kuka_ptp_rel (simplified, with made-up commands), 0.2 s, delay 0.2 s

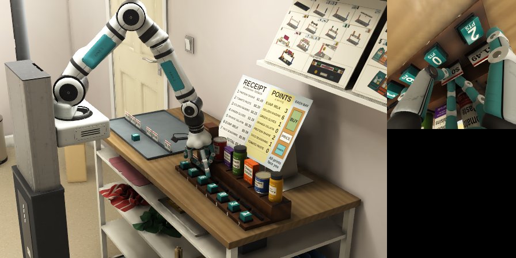R joints 28 35 119 20 16 -43, 511 -209 62, 21 0 -98, 98 -5 21, 14, tips 0 -15 146, 97 -32 141, 9 12 147, -9 12 147, -98 -32 141. Torso joints 779. Base. Camera -550 -1974 1003, 46 81 -36, 87 -50 0

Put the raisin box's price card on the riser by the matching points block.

PTP_REL {A1 -0.09, A2 -2.85, A3 0.57, A4 -2.25, A5 2.14, A6 2.45}
GRIP(13.5)
SET_index({index_x 1.1, index_y -0.2, index_z -0.7})
SET_little({little_x -2.6, little_y -1.0, little_z -2.4})
